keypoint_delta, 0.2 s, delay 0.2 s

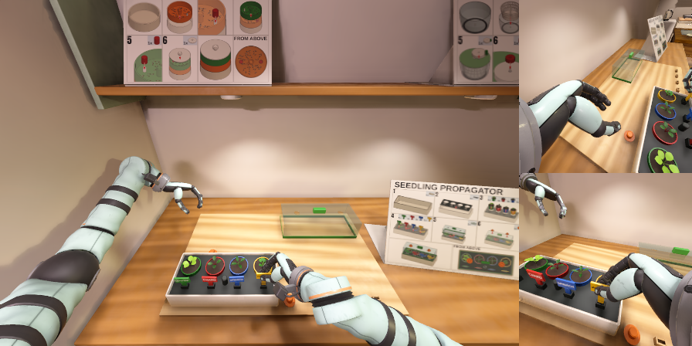R 12 466 262, -65 75 8, 8 -4 100, 0, tips 12 32 104, 17 44 105, 3 45 105. L -223 396 445, 44 76 -48, -64 -10 -76, 32, tips 12 -17 104, 18 -61 105, 4 -62 105. Base. Camera 596, 0 51 86, 100 0 0

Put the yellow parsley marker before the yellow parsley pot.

R500508500500500501500500501t501509497i500493497m500497499 L500500500497500497503500504t500500500i500500500m500499500
